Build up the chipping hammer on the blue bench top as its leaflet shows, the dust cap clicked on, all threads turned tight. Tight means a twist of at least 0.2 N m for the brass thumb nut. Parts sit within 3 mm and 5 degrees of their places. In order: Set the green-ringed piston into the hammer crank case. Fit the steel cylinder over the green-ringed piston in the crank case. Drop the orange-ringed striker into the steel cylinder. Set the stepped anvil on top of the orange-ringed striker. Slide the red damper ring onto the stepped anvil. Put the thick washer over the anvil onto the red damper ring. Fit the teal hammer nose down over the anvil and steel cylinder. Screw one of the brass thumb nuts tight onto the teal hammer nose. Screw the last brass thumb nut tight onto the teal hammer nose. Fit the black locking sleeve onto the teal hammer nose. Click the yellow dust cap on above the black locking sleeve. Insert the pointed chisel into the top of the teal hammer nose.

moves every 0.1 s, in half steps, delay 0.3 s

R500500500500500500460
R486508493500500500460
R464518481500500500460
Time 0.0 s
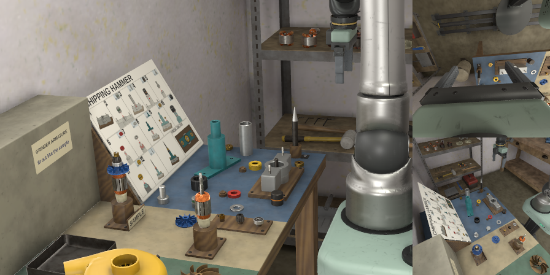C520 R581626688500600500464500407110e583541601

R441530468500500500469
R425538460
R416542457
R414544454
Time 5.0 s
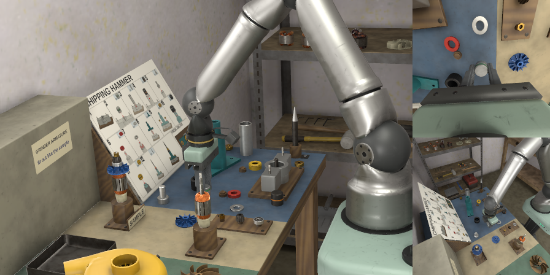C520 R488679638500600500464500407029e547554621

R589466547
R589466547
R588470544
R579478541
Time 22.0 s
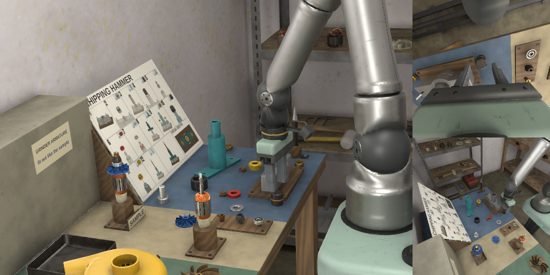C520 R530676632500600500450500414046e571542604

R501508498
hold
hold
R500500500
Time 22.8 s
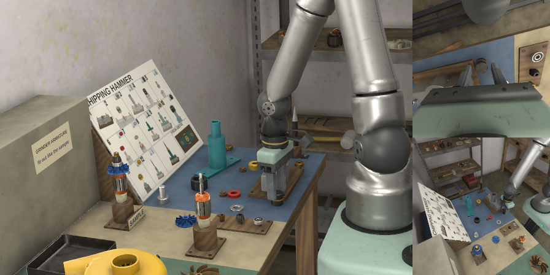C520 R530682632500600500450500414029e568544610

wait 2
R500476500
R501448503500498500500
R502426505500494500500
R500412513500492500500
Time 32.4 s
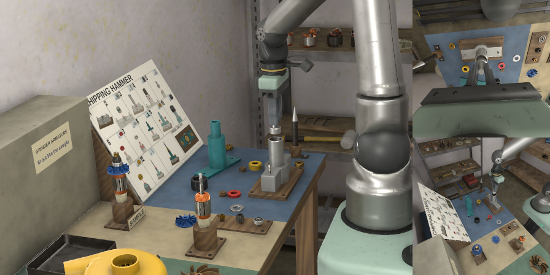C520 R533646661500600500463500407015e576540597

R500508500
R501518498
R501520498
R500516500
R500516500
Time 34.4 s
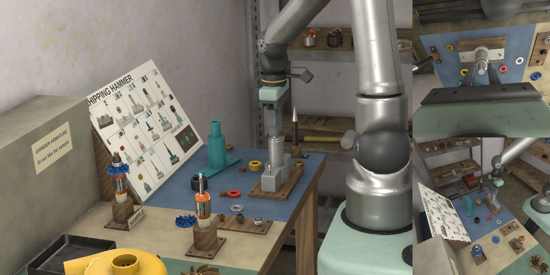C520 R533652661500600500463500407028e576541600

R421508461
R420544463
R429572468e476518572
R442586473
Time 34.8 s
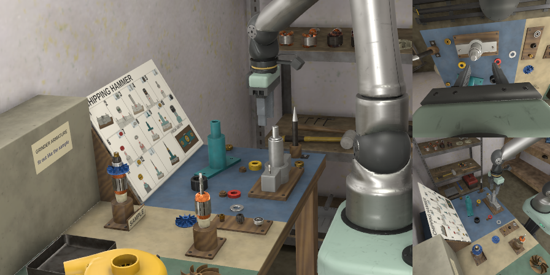C520 R523643656500600501463501407050e574540597

R457594478
R467598484
R481590489
R489578494
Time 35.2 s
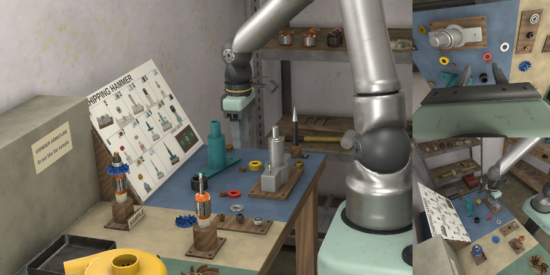C520 R508659649500600500463500407050e567545614

R495558496
R498538499
R500516500
R502504501
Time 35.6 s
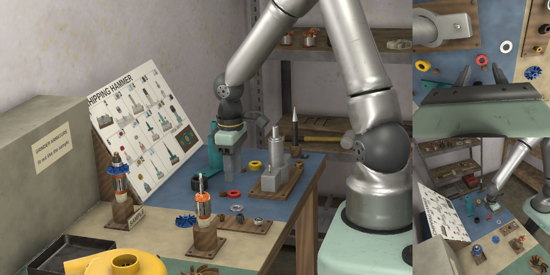C520 R504678647500600500463500407050e558552624

hold
hold
R500516500
R500530500
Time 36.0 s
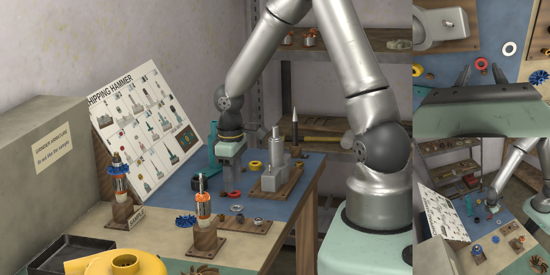C520 R504682647500600500463500407050e557553626

R499528502
R500518500
R500508500
hold
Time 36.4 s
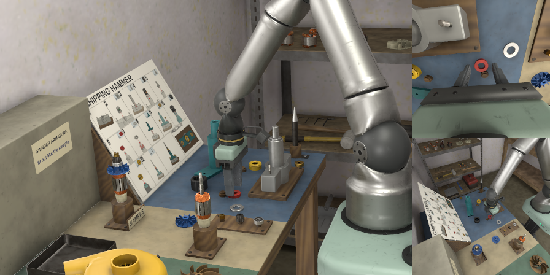C520 R504686647500600500464500407050e554555628

hold
R500500500498500499460
R500500500498500499460
R500500500500500500460
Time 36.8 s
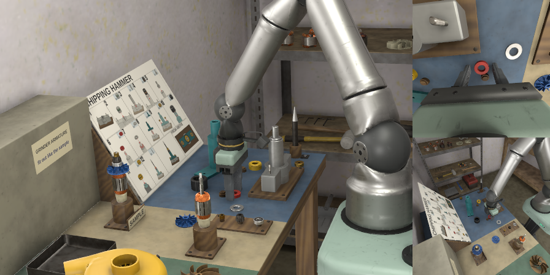C520 R504688647500600500463500407050e554556628

R500500500502500501490
R500500500500500500490
R500500500500500500490
hold
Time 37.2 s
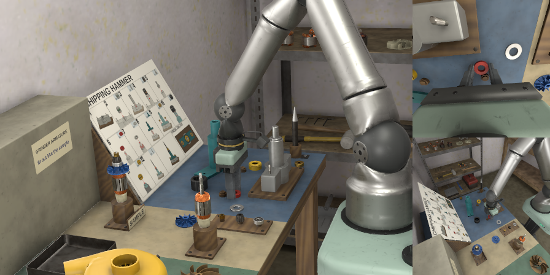C520 R504688647500600500463500407033e554556629

hold
hold
hold
R500472500
R502442501
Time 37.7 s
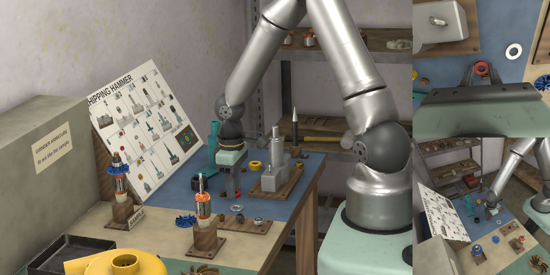C520 R504688647500600500463500407033e554556629

R508418503e550466461
R513404507
R523400513
R533402516
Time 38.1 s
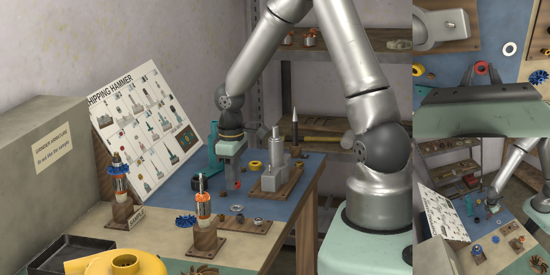C520 R505676648500600501463500407033e560551623

R545408523
R554416526
R565428532
R572444536
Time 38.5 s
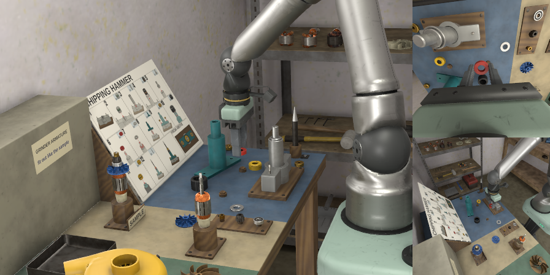C520 R512655651500600500463500407033e571543607

R570468536
R563490531
R542510519
R518520509
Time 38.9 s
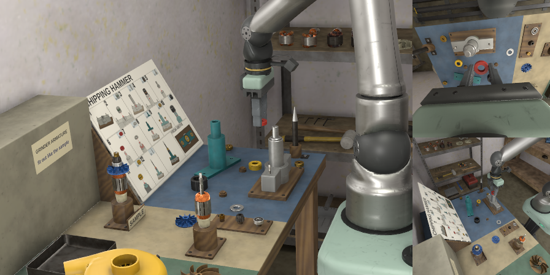C520 R525643658499600500463500407033e575540597

R505516504
R502506501
hold
hold
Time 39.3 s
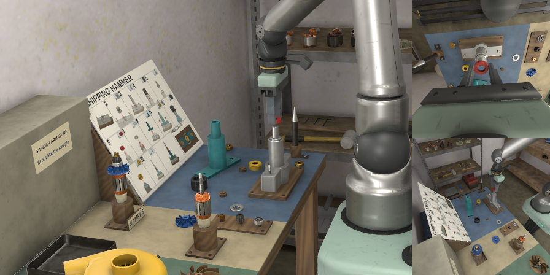C520 R533645661500600500463500407033e576540596

R500508500
R500514500
R500516500
R500516500
R500524500
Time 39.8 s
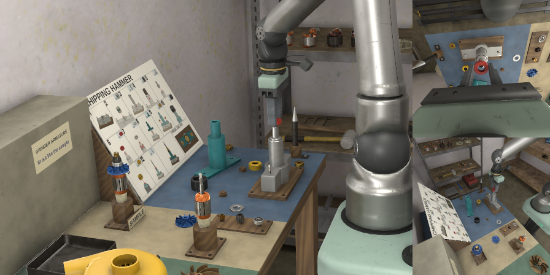C520 R533646661500600500463500407033e576540598

R500532500
R500528500
R500520500
hold
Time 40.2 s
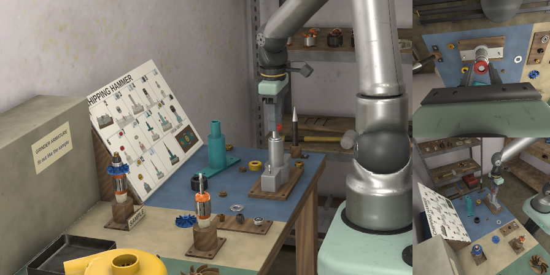C520 R533651661500600500463500407033e576541601

hold
R500500500
hold
R500500500500500500513
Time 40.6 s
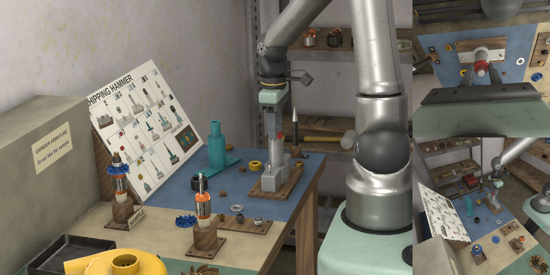C520 R533655661500600500463500407033e576541603

hold
hold
hold
hold
hold
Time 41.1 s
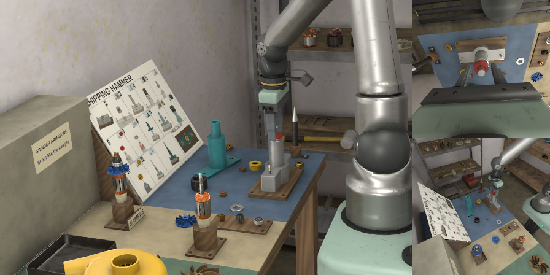C520 R533655661500600500463500407046e576541603

R500472500500500500504
R496446494
R477438470
R454448445
R440472430
R437504426
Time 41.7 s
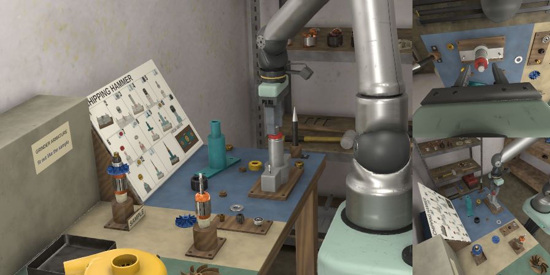C520 R532649661500600500463500407050e576540599

R443540433
R451566442
R458582451
R462588457e477516581
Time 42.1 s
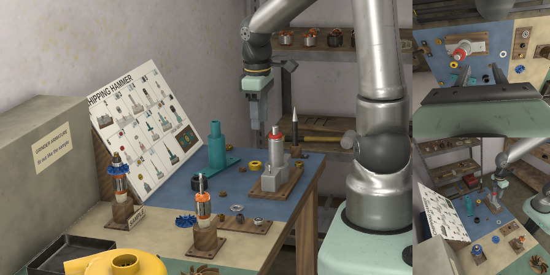C520 R519644645500600501463501407050e574539590

R467590461e469522587
R470592466e455528579
R477584470
R484570479
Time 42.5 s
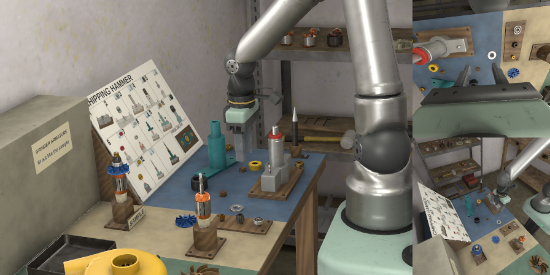C520 R510662634500600500463500407050e568543607

R491552488
R496536494
R498516499
hold
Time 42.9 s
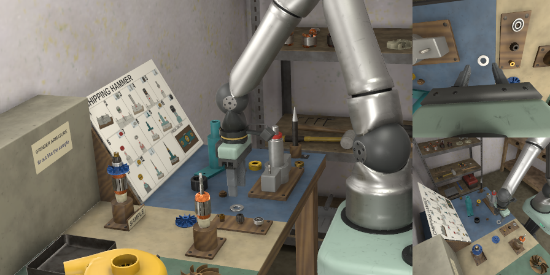C520 R505680629500600500463500407050e557549618

hold
hold
R500514500
R500526500
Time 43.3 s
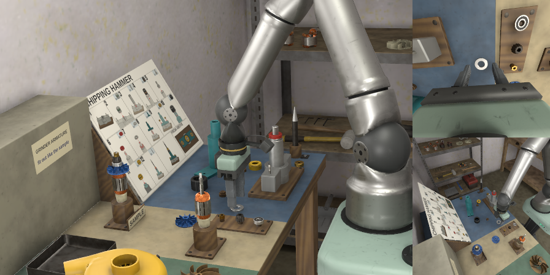C520 R505683628500600500463500407050e556550619

R500524500
R502514501
R501506498
hold
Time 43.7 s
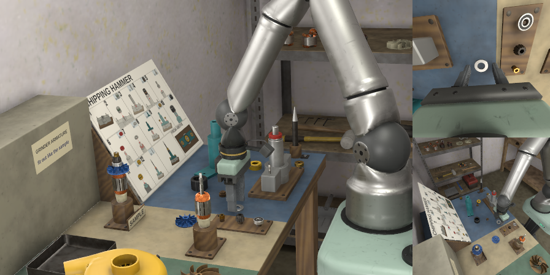C520 R505687628500600500463500407050e553552621

hold
hold
R500500500500500500460
R500500500500500500460
R500500500500500500460
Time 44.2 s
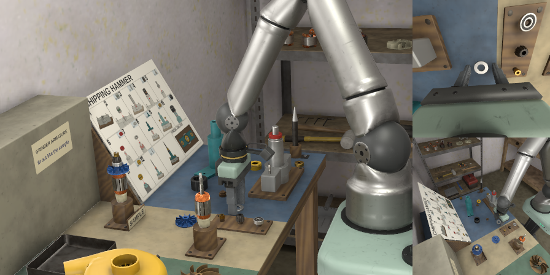C520 R505688628500600500463500407050e552552621

R500500500500500500490
R500500500500500500490
R500500500500500500490
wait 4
R501476503
R506448508
R515426518
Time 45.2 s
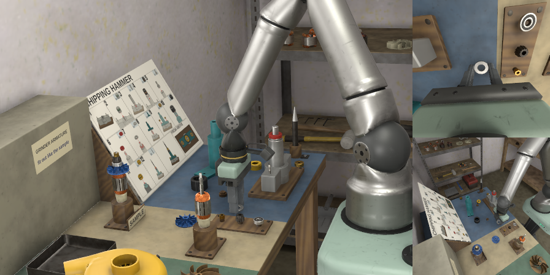C520 R505688628500600500463500407033e552552621

R522416527
R530414534
R535416540
R537418545
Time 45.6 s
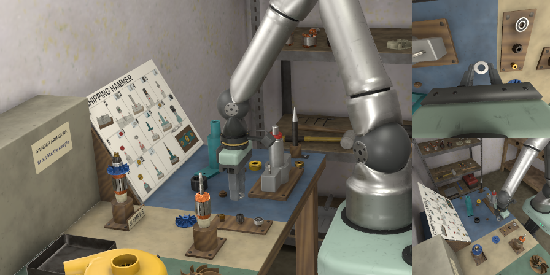C520 R507678630500600501463500407033e560547616

R540422548
R545428552
R547434557
R551442561
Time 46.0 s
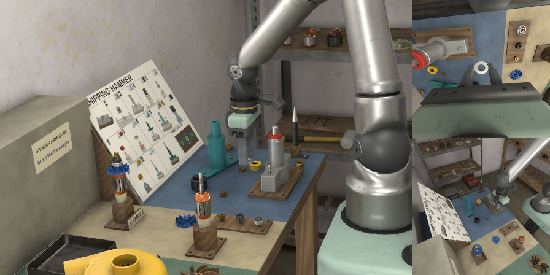C520 R515656640499600500464500407033e573540597

R552454563
R547480557
R539506546
R522522527
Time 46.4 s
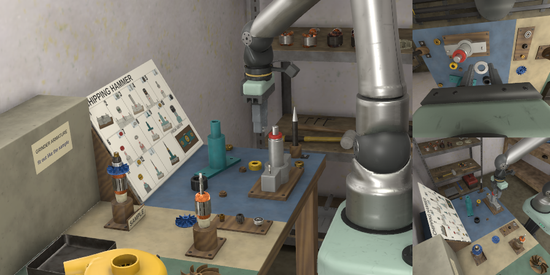C520 R524644651499600500464500407033e575539592

R507524509
R502516501
hold
hold
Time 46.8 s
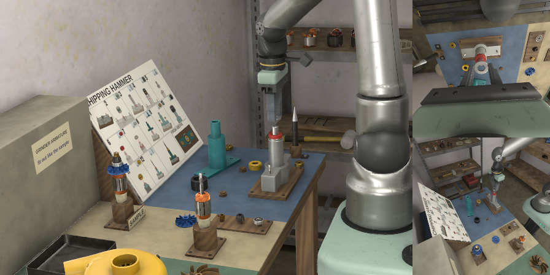C520 R533643661500600500464500407033e576540596

hold
R498508499
R500516500
R499520502
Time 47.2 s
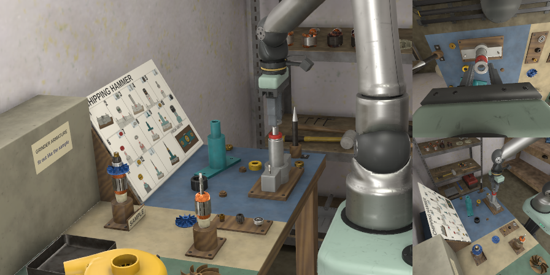C520 R533645661500600500463500407033e576540597

R500522500
R500524500
R500522500e507506522
R500512500e507504515
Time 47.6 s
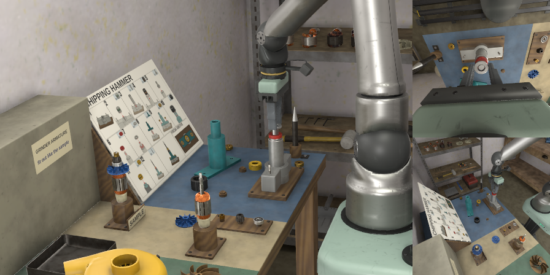C520 R533649661500600500463500407033e576540600

Re501502504
R499500497
hold
R500500500498500499513
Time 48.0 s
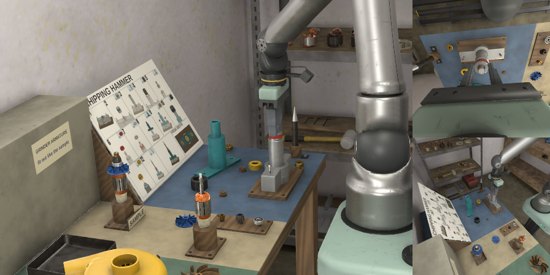C520 R533652661500600500463500407033e577541602

hold
hold
hold
hold
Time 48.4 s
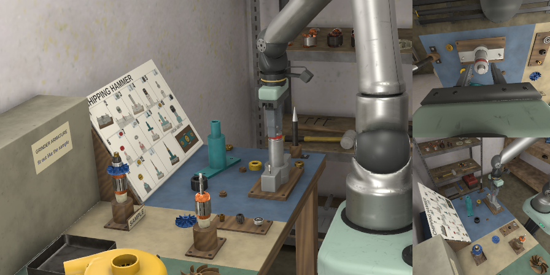C520 R533653661500600499464500407046e577541603

hold
R499478502
R494456506502502501500
R472456524502508501500
R446468544500514500500
R433488557498516499500
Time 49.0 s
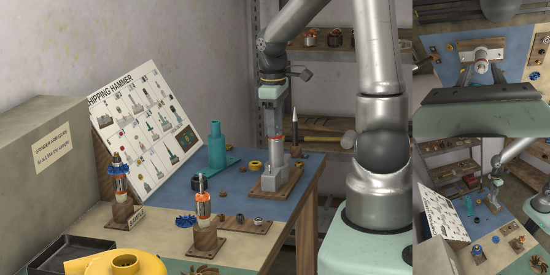C520 R532649662500600500463500407046e577541600

R428502557500516500500
R428512559500516500500
R428516559500516500500
R430516560502516501500
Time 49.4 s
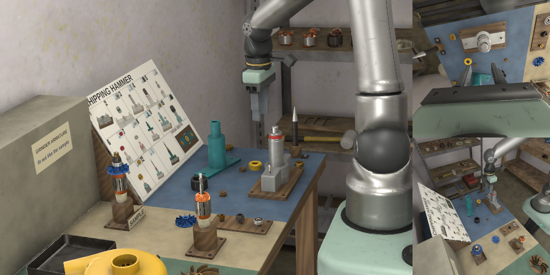C520 R521644671500600500454500411046e574545614

R431516556502514501500
R441514547500512500500e465542556
R452510540500510500500e472536543
R466506528501508503500e477526528
